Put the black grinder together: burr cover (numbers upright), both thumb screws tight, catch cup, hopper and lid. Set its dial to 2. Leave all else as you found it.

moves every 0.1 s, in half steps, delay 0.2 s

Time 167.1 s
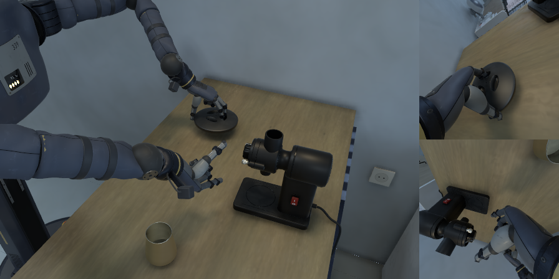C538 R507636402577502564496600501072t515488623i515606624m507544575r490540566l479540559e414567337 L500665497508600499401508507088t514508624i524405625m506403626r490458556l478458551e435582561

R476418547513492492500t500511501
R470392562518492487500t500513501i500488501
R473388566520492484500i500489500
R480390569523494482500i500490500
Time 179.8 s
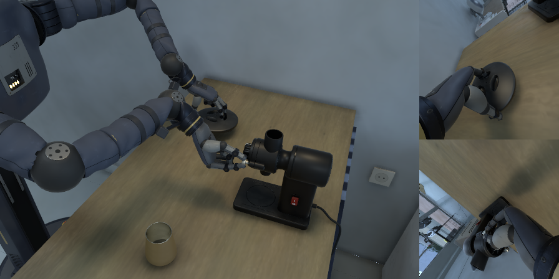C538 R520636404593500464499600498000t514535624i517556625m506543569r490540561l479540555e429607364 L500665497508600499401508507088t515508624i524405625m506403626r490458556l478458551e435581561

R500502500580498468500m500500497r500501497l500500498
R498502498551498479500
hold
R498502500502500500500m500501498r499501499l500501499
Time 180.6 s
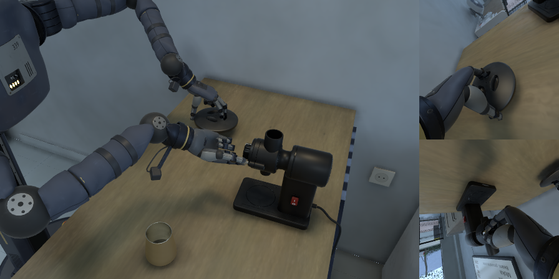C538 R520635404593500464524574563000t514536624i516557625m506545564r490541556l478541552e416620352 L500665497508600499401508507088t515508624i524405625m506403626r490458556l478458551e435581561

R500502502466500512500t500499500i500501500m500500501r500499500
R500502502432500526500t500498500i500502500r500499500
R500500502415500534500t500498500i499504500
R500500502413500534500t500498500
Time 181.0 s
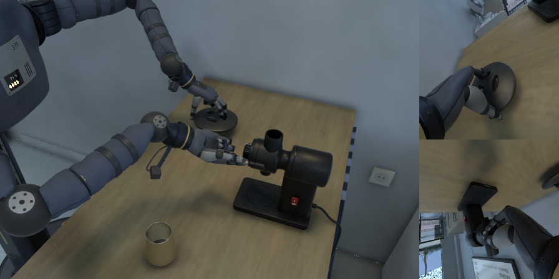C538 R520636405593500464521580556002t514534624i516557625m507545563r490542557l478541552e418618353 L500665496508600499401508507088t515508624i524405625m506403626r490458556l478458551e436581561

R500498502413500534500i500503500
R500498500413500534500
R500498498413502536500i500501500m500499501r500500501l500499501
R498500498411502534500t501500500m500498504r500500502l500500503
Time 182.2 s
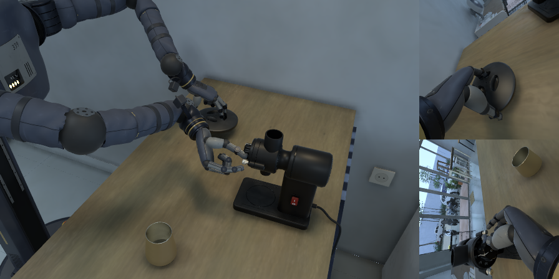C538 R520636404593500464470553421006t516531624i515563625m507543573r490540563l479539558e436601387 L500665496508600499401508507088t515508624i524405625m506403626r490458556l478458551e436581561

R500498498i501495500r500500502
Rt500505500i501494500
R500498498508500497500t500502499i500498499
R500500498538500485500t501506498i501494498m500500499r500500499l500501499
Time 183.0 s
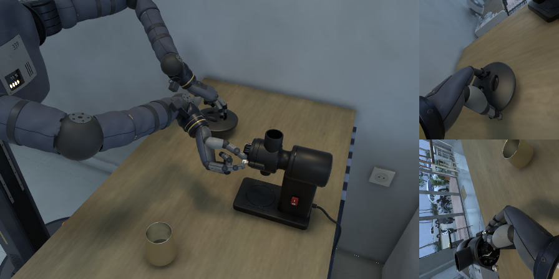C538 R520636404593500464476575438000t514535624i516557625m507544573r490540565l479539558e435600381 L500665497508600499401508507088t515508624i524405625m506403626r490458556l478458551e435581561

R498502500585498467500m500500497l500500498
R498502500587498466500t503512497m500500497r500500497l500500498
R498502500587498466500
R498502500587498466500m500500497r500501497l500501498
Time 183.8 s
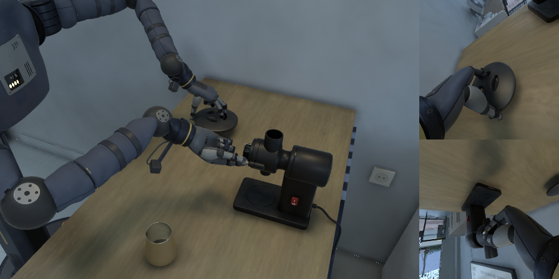C538 R520635405593501464522579557000t514536624i516557625m507544566r490541558l479541553e418617353 L500665497508600499401508507088t515508624i524405625m506403626r490458556l478458551e436581561

Rm500501498r499501499l500501499
hold
R498504500500500500500t503509497i501492497m500500499
R500502502502500500500t501503499i500497499m500499501r501500500l500499500
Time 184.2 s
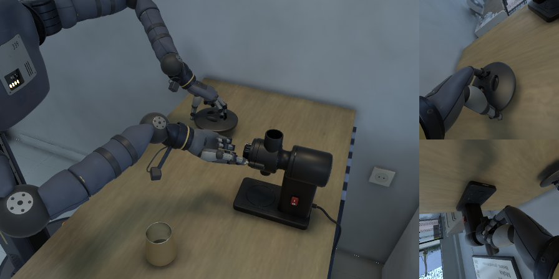C538 R520635404593500464524574563000t514536624i516557625m507544564r490541557l478541551e416619351 L500665497508600499401508507088t515508624i524405625m506403626r490458556l478458551e436581561

R500502502498500502500t500499500i500501500r501499501
R498502502466500514500t500498500i500503500
R500502502432500526500t501498500i500504500
R502498502414500532500t501498500
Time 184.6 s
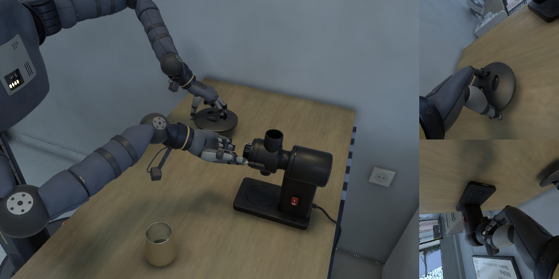C538 R520636405593500464524574563001t514534624i516557625m507544563r491541557l478541551e416619352 L500665497508600499401508507088t515508624i524405625m506403626r490458556l478458551e436581561

R500498502413500534500
R500498502413500534500
R500498500411502534500i500501500m500500502r500500502l501500501
R498498498411502534500m500499505r500499503
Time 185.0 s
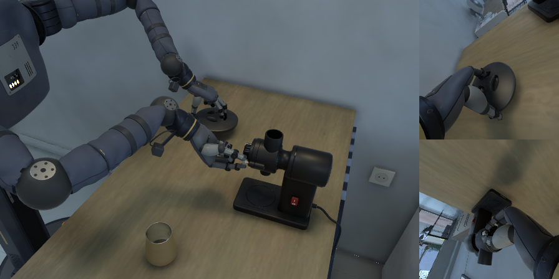C538 R520636405594500465505599512006t514531625i516561625m507544564r491541557l478541551e427608361 L500665497508600499401508507088t515508624i524405625m506403626r490458556l478458551e436581561

R498498500413502534500i499501500m500500504r499499505l501499505
R500498500413502534500m499500507l500499504
R500498500418502533500
R500498500449500521500m499500505r500500502l500500502
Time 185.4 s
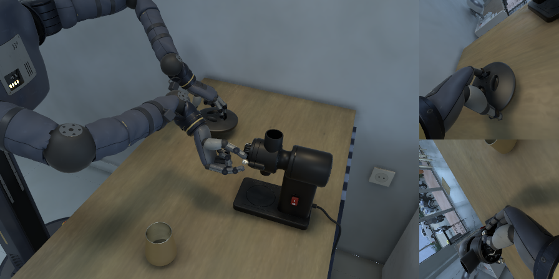C538 R520636405594500465481584449006t514531625i516562625m507543568r491540560l479540553e435601377 L500665497508600499401508507088t514508624i524405625m506403626r490458556l478458551e436581561

R500498500481500507500m500500502r500500502
Rt499499500r500500502l500500502
Rt499499500m500500501r500500502l500500502
Rt499504500i500497500l501499502
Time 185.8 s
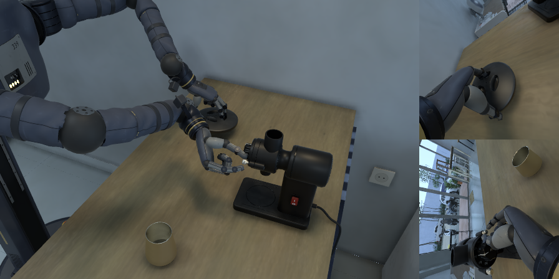C538 R520636404594500465470553421006t516532625i515562625m506543573r490540564l478540557e436600387 L500665497508600499401508507088t515508624i524405625m506403626r490458556l478458551e436581561

R500498500498500500500t499505500i500496500r500501501
R500498498t499505500i500496500
Ri501496500
R498498498508500497500t500500499i500495500
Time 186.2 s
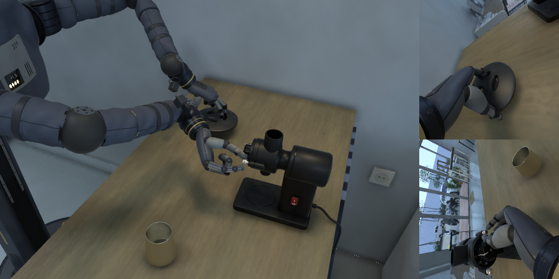C538 R520636405593500465470553421003t515534625i516560625m506543574r490540566l479539559e436600387 L500665497508600499401508507088t514508624i524405625m506403626r490458556l478458551e436581561

R500500498538500485500t500503499i500498499
R500500498570500473500t501508498i501494498m500500499r500500499l500500499
R500500498586500468500t502513496i502491496m500500497r500500497l500500497
R500500498587500466500t503513496i502490496
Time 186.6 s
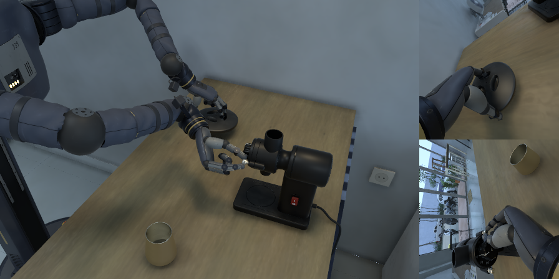C538 R520636404593500464472563427001t515534624i516558626m506543574r490540566l479539559e436600384 L500665497508600499401508507088t514508624i524405625m506403626r490458556l478458551e436581561

R500502498585500467500t503513496m500500497r500500497l501500497e472522422
R498502498585500467500m500500497r500500497l501501497
R498502498587500466500t503512496i501491497m500500497
R500504500587498466500m500500497r500500497l500500498
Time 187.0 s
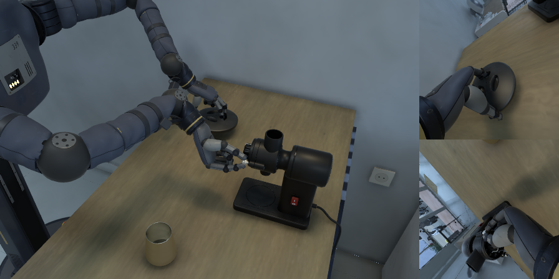C538 R520636405593500464493598481000t514536624i517557625m506543571r490540563l479539556e431604368 L500665497508600499401508507088t514508624i524405625m506403626r490458556l478458551e435581561

R498504500585498467500m500500497l500500498
R498504500580498470500m500500497r500501497
R500504500551498481500
R498504500m500500497r500501498l500501499
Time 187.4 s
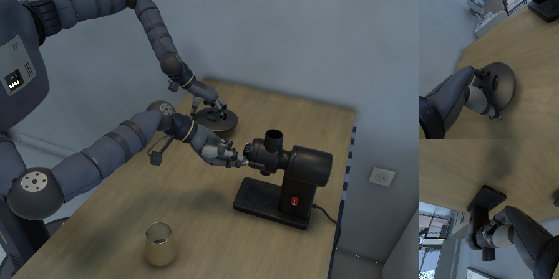C538 R520635405593500464517588544000t514536624i516557625m506544568r490540560l479540553e421614354 L500665497508600499401508507088t515508624i524405625m506403626r490458556l478458551e435581561

R498504500
hold
R498504500500500500500t503509498i501493498m500501499r500501499
R500504500502500500500t501503499i500498499m500501500r500501500
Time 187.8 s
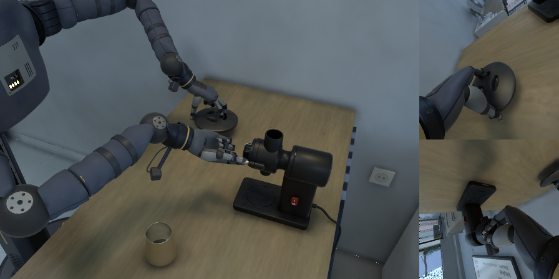C538 R520635404593500464524574563000t514536624i516557625m506544564r490541557l479540552e417619351 L500665497508600499401508507088t514508624i524405625m506403626r490458556l478458551e435581561

R500502502498500502500t500499500i500501500m500500501r500500501
R500502502466500514500t500498500i500502500r500499501
R500502502432500526500t501497500i500504500r500499500
R501500504414500532500i500503500
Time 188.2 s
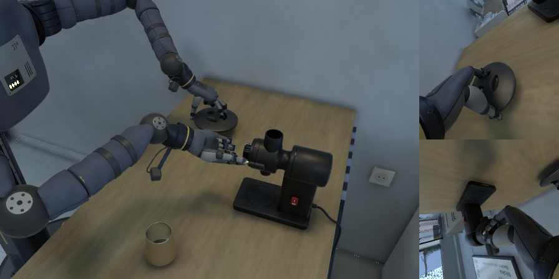C538 R520636405593500464524574563001t513535624i516558625m506545564r490542557l479541552e417619351 L500665497508600499401508507088t515508624i524405625m506403626r490458556l478458551e436581561

R500500502411500534500
R500500500411500534500t500500499
R500498500413502534500
R500498500413502534500
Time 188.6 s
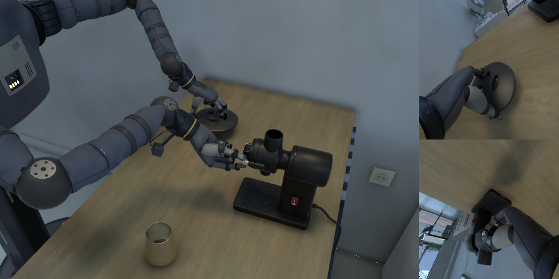C538 R520636405594500465505599511006t514531625i516561625m506544565r491541557l479541552e427607361 L500665497508600499401508507088t514508624i524405625m506403626r490458556l478458551e436581561

R498500500413502536500m500500502r500500502l500499502
R498500500413502536500i499501500m500498504
R500498500418500531500m500498504r499501504l500499505
R500496500449500519500t500499501m500498504r500500504
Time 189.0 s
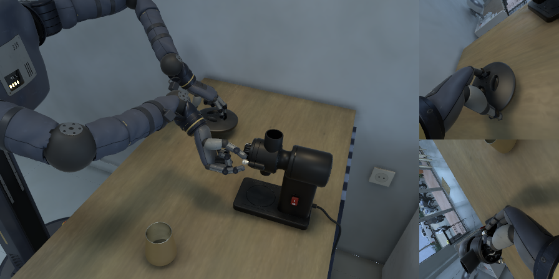C538 R520636404594500465481584449006t514532624i516561625m506544565r491541558l479540552e435601377 L500665497508600499401508507088t514508624i524405625m506403626r490458556l478458551e436581561

R498498500481502507500t500499501m500500502r500500504l501499503
Rm500500502l500500502
Rr500500502l500500502
Rt499504500i500497500m500502504r500499503l500500502
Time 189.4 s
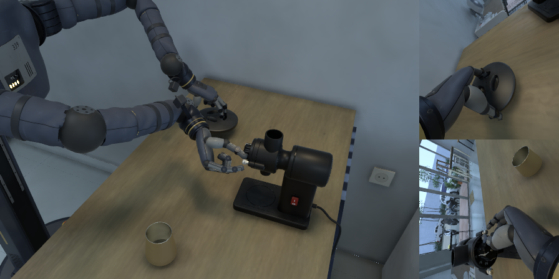C538 R520636404593500464470554421005t515532624i515562625m507542570r490541563l479539557e436600387 L500665497508600499401508507088t514508624i524405625m506403626r490458556l478458551e436581561

R500498500498500500500t499505500i500496500
R500498498t499505500
Rt500505500i501496500
R500498498508500497500t500500499i500496500
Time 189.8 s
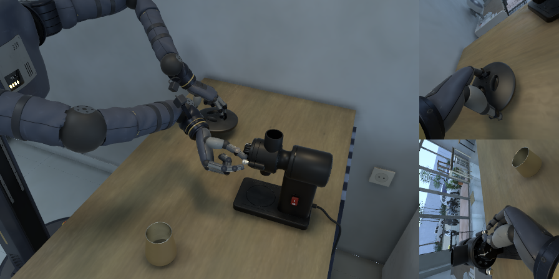C538 R520636405593500464470553421002t515534625i516560625m507543573r490540566l478539559e436600388 L500665497508600499401508507088t514508624i524405625m506403626r490458556l478458551e436581561

R500500498538500485500t500503499i500499500
R500500498570500473500t501507498i501495498m500500499r500500499l500500499
R500500498584500469500t502512497i502491497m500500497r500500497l501500498
R500500498585500467500t503513496i502489496l501501497
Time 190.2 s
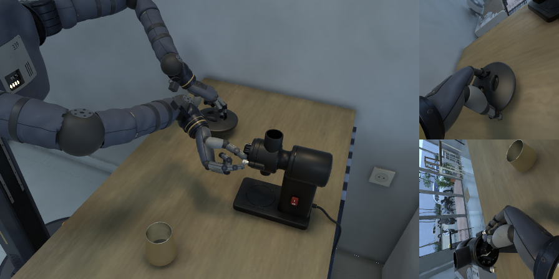C538 R520636405593500464474569432001t514535624i516558626m507544574r490540566l479539559e436600385 L500665497508600499401508507088t514508624i524405625m506403626r490458556l478458551e435581561

R500502498587500466500m500500497r500500497
R500502498587498466500m500500497r500500497l501500497
R499502496587498466500m500500497r500500497l500500498
R500502498587500466500m500500497r500500497l500500498
